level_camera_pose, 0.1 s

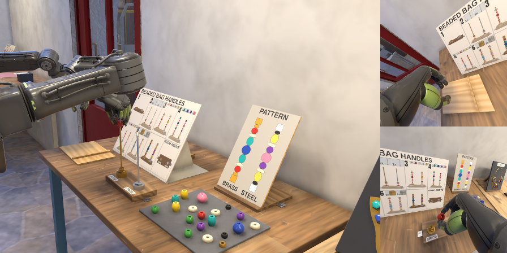R -231 327 1191, -1 95 30, 100 1 1, 7, tips 15 32 124, 15 63 125, 7 45 64, -10 43 57, -22 41 52. L -439 339 1440, 1 100 0, -60 1 -80, 25, tips 15 -27 125, 23 -67 125, 6 -66 126, -10 -40 66, -21 -39 60. Base. Camera 547, 0 27 96, 100 -2 0
R442582548499595530600501501007t500500500i500500500m500500500r500500500l500500500 L390585610501600500440501420025t500500500i500500500m500500500r500500500l500500500 B500500500

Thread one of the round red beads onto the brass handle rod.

R442588548499595530600501501000t501507498i501492498r500500499 Lm500499499l501500499
